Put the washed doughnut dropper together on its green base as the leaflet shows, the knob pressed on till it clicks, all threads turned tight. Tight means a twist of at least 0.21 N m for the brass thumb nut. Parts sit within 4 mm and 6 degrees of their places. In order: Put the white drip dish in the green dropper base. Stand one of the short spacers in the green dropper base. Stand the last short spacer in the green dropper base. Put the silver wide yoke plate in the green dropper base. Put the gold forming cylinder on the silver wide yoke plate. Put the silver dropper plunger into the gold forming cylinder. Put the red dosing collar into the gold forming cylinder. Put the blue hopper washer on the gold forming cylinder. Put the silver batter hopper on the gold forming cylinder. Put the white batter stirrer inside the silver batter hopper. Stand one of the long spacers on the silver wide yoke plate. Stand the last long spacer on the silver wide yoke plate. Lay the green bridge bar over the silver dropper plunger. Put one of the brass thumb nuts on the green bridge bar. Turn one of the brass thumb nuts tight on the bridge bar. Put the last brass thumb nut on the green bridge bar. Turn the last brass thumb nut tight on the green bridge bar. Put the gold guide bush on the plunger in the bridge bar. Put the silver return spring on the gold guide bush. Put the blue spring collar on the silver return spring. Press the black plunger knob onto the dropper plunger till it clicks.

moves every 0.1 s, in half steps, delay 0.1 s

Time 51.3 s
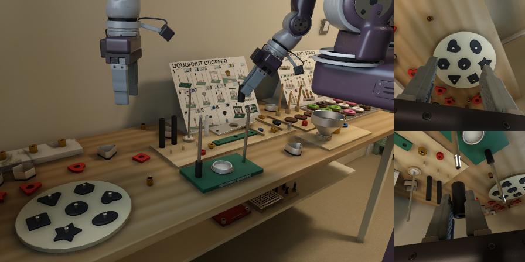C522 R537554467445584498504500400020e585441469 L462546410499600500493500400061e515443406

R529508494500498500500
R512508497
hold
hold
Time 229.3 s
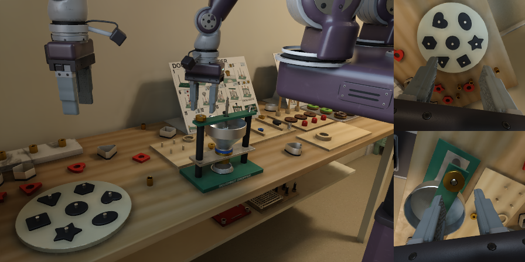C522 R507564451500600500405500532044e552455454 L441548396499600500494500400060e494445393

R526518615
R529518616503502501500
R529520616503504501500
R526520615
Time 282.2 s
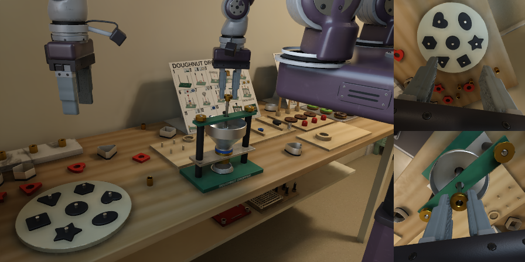C522 R523556454500600501400500496024e563442455 L441548397499600500494500400060e493445393

R503508501
R503510501
R504510500
R504508500
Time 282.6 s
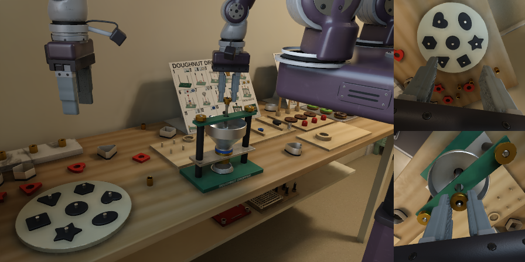C522 R523558454500600501400500496024e562444455 L441548397499600500494500400060e493445393

R503508501
R502510499
R502510499
R503508501
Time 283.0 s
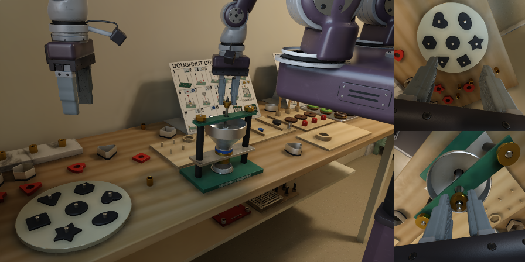C522 R523560454500600501400500496024e561445455 L441548397499600500494500400060e493445393

R503508501
R503508501
R503508501
hold
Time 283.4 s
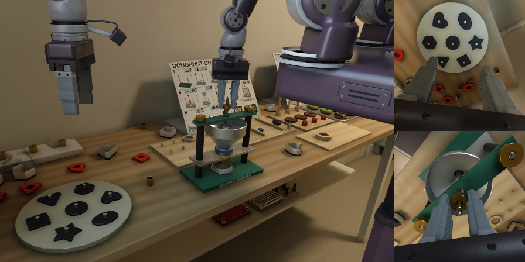C522 R523563454500600501400500496024e559447455 L441548397499600500494500400060e493445393

hold
hold
R504500500
R503504501
R503508501
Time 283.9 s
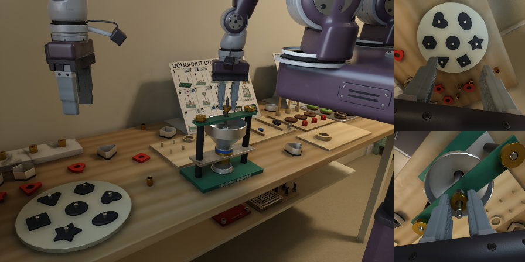C522 R523564454500600501400500496024e559448455 L441548397499600500494500400060e494445393

R503508501
R503506501
R504506500
R504506500
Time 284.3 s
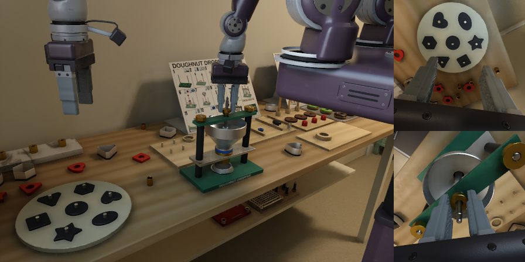C522 R523566454500600501400500496024e558449455 L441548397499600500494500400060e493445393

R502504499
R502502499
R503502501
R503504501
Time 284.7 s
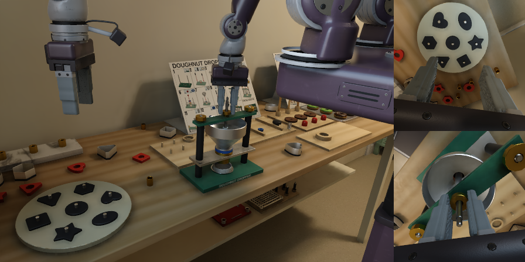C522 R523567454500600501400500496024e558450455 L441548397499600500494500400060e494445393

R503504501
R503504501
R503504501
R504504500
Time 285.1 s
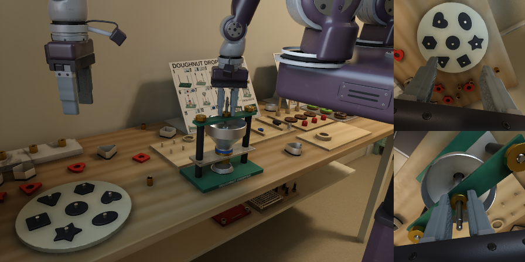C522 R523568454500600501400500496024e557451455 L441548397499600500494500400060e493445393

hold
hold
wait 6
R502498499500500500514
hold
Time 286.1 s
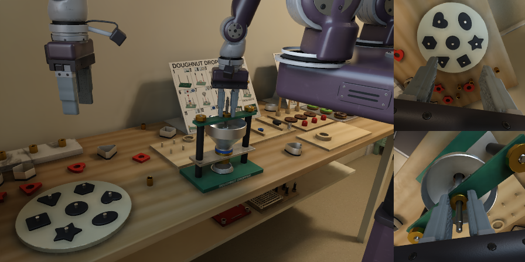C522 R523569454500600501400500496024e557451455 L441548397499600500494500400060e493445393

hold
hold
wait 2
R510478508500502500500
R519458519500506500500
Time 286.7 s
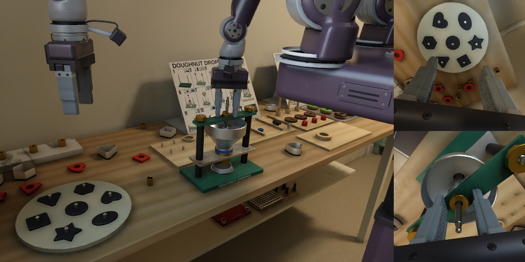C522 R523568454500600501400500496038e557452455 L441548397499600500494500400060e493445393

R536456539500516500500
R554464558500524500500
R568466576500530500500
R577466587502536499500
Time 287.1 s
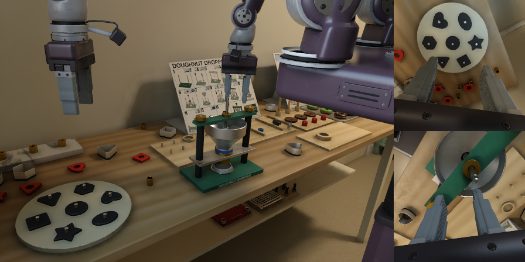C522 R532560464500600500400500510038e564443461 L441548397499600500494500400060e493445393

R581478591501542497500
R581492591501546497503
R581510591502548499500
R580528589502550499500
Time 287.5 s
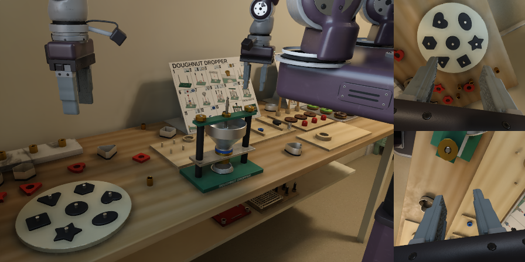C522 R548556484500600499409500541041e574436473 L441548397499600500494500400060e493445393

R579542587502550499500
R578550586503550498500
R577552584503550498500
R576552585502550499500
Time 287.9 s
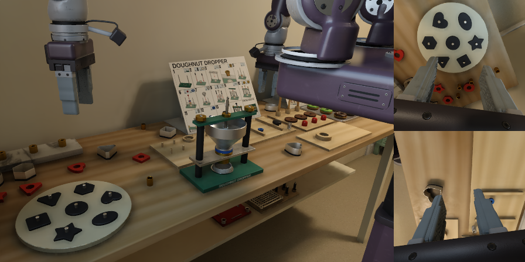C522 R564566503500600499430500572041e579442489 L441548397499600500494500400060e493445393

R576554585502548499500
R577554584503546498500
R577554584503546498500
R576552585502544499500
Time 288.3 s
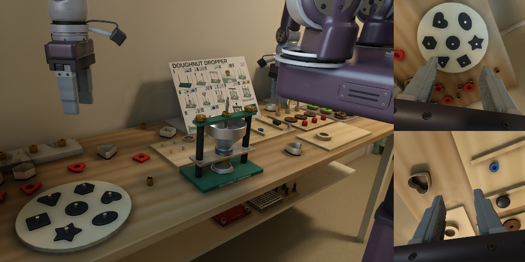C522 R580578522500600499460501592041e587452507 L441548397499600500494500400060e493445393

R573550584503540501500
R572550580503536501500
R563544569502530499500
R551538556503524498503
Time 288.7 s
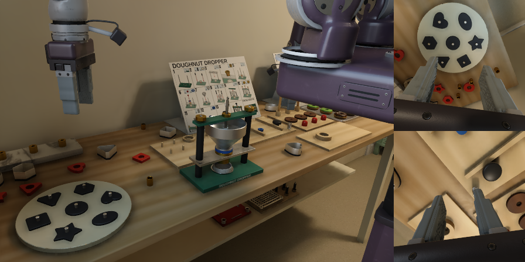C522 R595589540499600499488501599041e599464520 L441548397499600500494500400060e493445393

R535534537503516498500
R520532521
R510520508502502499500
hold
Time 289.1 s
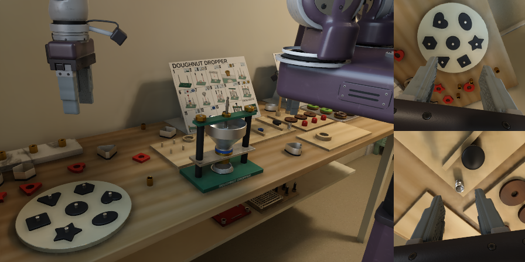C522 R601596547500600499498501600044e605473526 L441547397499600500494500400060e493445393

hold
hold
hold
hold
R501522497500500500491
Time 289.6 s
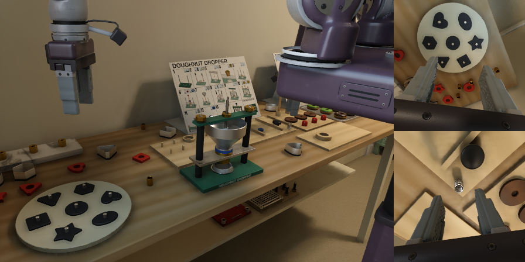C522 R601597547500600500498500600044e605474526 L441548397499600500494500400060e493445393

R501544497500500500489
R501552497
R502546499
R502536499
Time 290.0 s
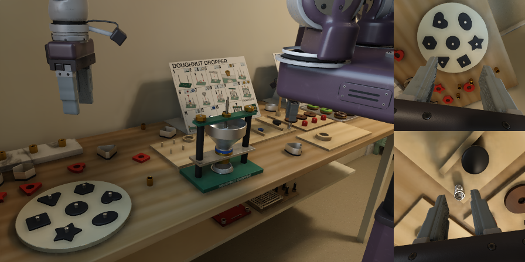C522 R601605547501600499498501600033e605481528 L441548397499600500494500400060e493445393

R502524499
R502510499
R502502499
hold
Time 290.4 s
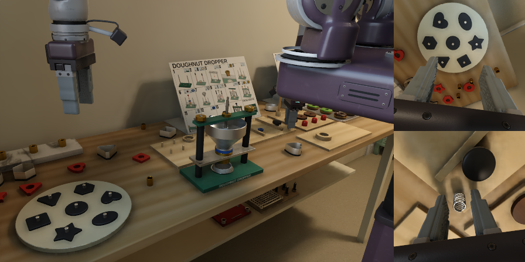C522 R601611547500600500498500600033e604487528 L441547397499600500494500400060e493445393

R502498499500500500480
hold
hold
hold
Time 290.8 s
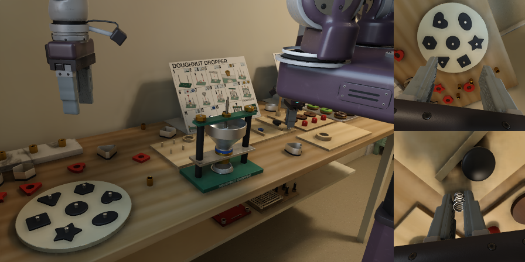C522 R601611547501600500498500600017e605487528 L441548397499600500494500400060e493445393

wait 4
R499498498
hold
hold
hold
R499480494500498500500
R491462485500496500500
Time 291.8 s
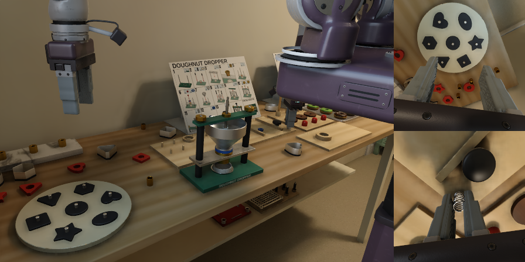C522 R601611547501600500498500600017e604487528 L441548397499600500494500400060e493445393

R474456469500490500500
R458456451500482500500
R445450433498476501500
R437446424498472501500
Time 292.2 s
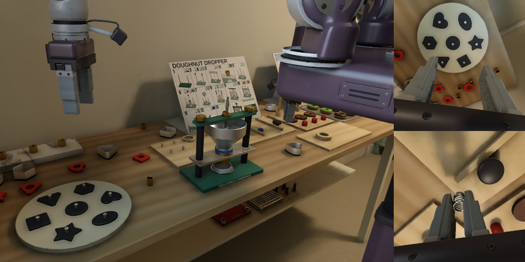C522 R595602541501600500490500599017e599478525 L441547397499600500494500400060e493445393

R435446420498468501500
R435446420498464501500
R435446420497462499500e445448428
R434446423499460498500e453450419
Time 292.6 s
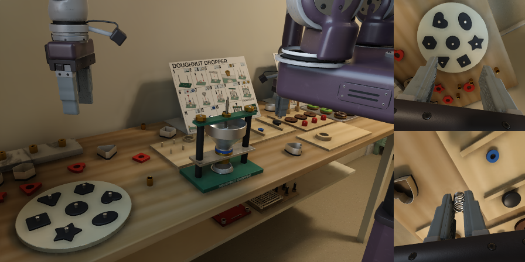C522 R581590523500600501467499594017e586465514 L441548397499600500494500400060e493445393

R431446422499458498500
R432446420500458500500
R434450419498458501500
R434450419497458499500
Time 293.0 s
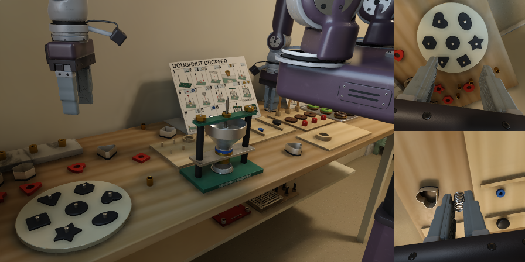C522 R566578506501600501439499580017e577454495 L441548397499600500494500400060e493445393

R434450419497458499500
R434450419497458502500
R431450418497460502500
R431450418497462499500
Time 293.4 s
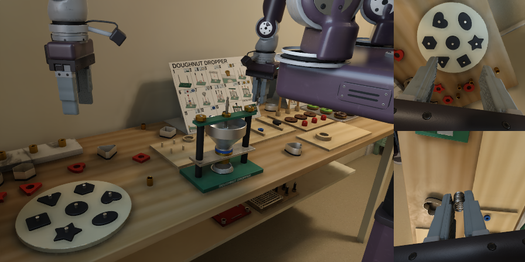C522 R552567488500600502418499557017e571445478 L441548397499600500494500400060e493445393

R432448420497464499500
R433448421496466500500
R437452424497470502500
R440454429498474501500
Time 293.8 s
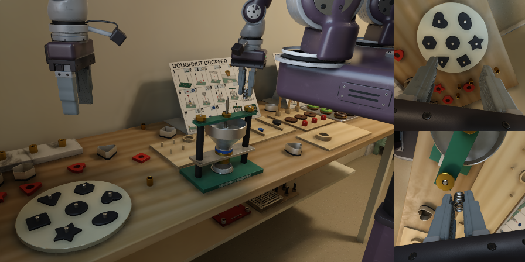C522 R537556470501600501405500532017e570439465 L441548397499600500494500400060e493445393

R448460438498478501500
R459470448497484499500
R472490466497490499500
R483506480498494501500
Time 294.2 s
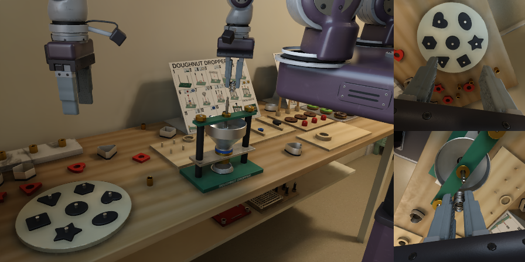C522 R526548457501600501401500516017e569437457 L441548397499600500494500400060e493445393

R495508491
hold
hold
hold
